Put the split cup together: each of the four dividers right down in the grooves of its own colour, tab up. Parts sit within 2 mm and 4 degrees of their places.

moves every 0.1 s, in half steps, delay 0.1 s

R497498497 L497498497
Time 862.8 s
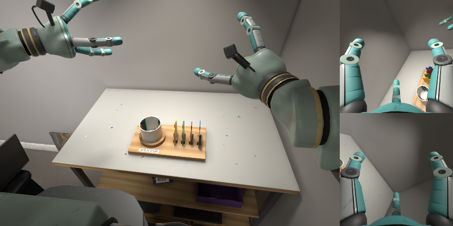C542 R533550351478507597592468523142t500418647i571541647m429541647e580596260 L456538374586507551551503414142t500582647i571459647m429459647e346568354

B500500505
B500500519
B500500537
B500500553
B500500563
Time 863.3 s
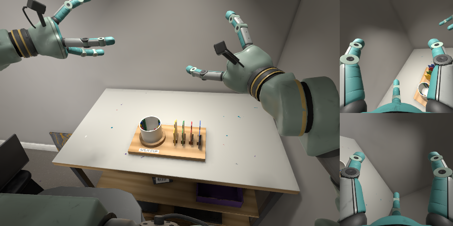C542 R524550359469507595590468531142t500418647i571541647m429541647e579596273 L445538376581507559559503419142t500582647i571459647m429459647e337568345

B500500566
B500500562
B500500552
B500500538
B500500519
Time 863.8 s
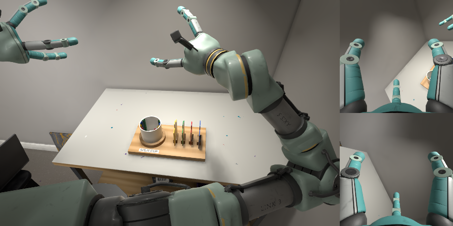C542 R500550375451507587581468548142t500418647i571541647m429541647e572596302 L420538375567507574574503432142t500582647i571459647m429459647e321568324

hold
hold
hold
hold
hold
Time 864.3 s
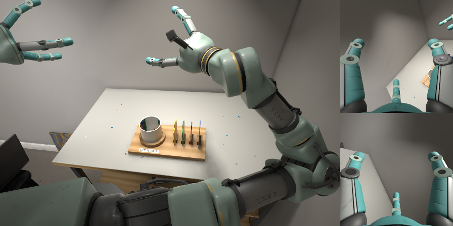C542 R500550375450507586581468549142t500418647i571541647m429541647e572596303 L420538375567507574574503433142t500582647i571459647m429459647e320568323

hold
hold
hold
R501506496494500500500t500502500i498499500m502499500
R502518499485500502500t500511500i491495500m509495500
R506530500475502501500t500512500i490494500m510494500
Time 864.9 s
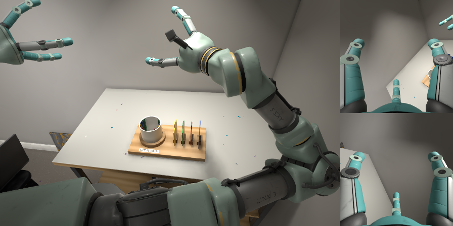C542 R500551375450509586581470550141t500422647i568539647m432539647e572596303 L420538375567507574574503433142t500582647i571459647m429459647e320568323

R508540500468504503500t500510500i491495500m509495500
R512548502461506503500t500507499i491495499m509495499
R512552502457506504500t500506500i491495500m509495500
R513554504455508503500t500505500i491495500m509495500
R513554504453508502500t500506500i490494500m510494500
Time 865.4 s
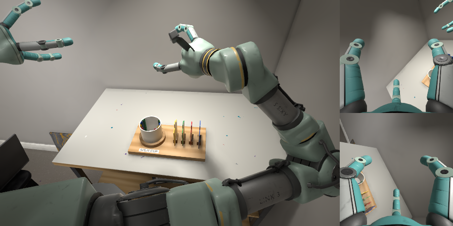C542 R502561377453531583583485553109t500435647i553531647m447531647e573590300 L420538375567507574574503433142t500582647i571459647m429459647e320568323

R513554504454510501500t500507500i490494500m510494500
R513550504454512501500t500508500i490494500m510494500
R513550504454514499500t500508500i490494500m510494500
R513550504456516499500t500508500i490494500m510494500
R511550504456516499500t500508500i490494500m510494500
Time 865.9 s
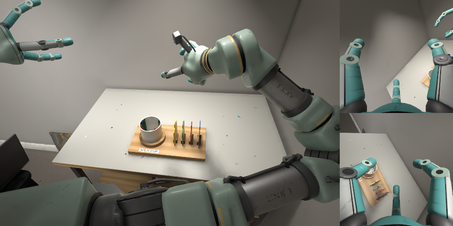C542 R505573378459556572588502548079t500447647i539522647m461522647e575572293 L420538375567507574574503433142t500582647i571459647m429459647e320568323

R511550504456516499500t500508500i489494500m511494500
R511550504457518497500t500511500i489494500m511494500
R513552506457518497500t500512500i490494500m510494500
R511554505457520495500t500512500i495497500m505497500
R511556505457520495500t500512500i496498500m504498500
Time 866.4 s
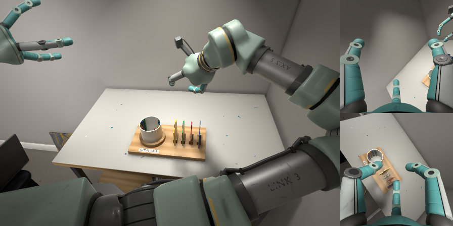C542 R508585379468577556593514534047t500462647i525514647m475514647e570554293 L420538375567507574574503433142t500582647i571459647m429459647e320568323

R511560504460522494500t500509500i499499500m501499500
R511562504461522492500t500507498i488493496m512493496
R513564506461524492500t500503500i499499500m501499500
R513564506461524490500t500507498i492495497m508495497
R511564505462524488500t500515495i486492492m514492492
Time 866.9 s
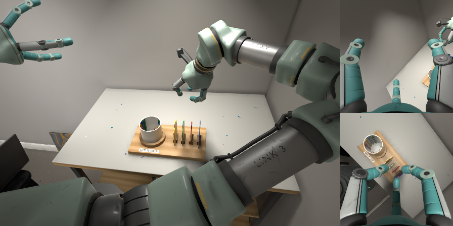C542 R512599380480591535598516514031t500473646i519511646m481511646e563542301 L420538375567507574574503433142t500582647i571459647m429459647e320568323

R511564505462524488500t500501501i504502501m496502501
R510566507462526486500t500496502i508505503m492505503
R510570507465526485500
R511574505469524486500
R509574505472522487500
